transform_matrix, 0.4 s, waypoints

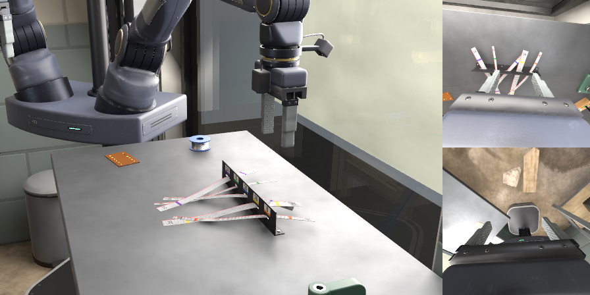R 439 75 1105, 0 0 -100, 0 -100 0, 110. L 385 689 995, 1 0 -100, 71 71 1, 70. Camera 1235 972 1294, -85 -39 -34, -42 91 0
right matrix: 1.000 0.001 -0.002 0.439 0.001 -1.000 -0.003 0.075 -0.002 0.003 -1.000 1.105; gripper: 0.110
left matrix: -0.706 0.708 0.011 0.385 0.708 0.706 0.004 0.689 -0.005 0.010 -1.000 0.995; gripper: 0.070

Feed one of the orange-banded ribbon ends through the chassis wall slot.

right matrix: 1.000 0.001 -0.001 0.439 0.001 -1.000 -0.001 0.075 -0.001 0.001 -1.000 1.105
left matrix: -0.705 0.709 0.008 0.384 0.709 0.705 -0.001 0.687 -0.006 0.005 -1.000 0.997
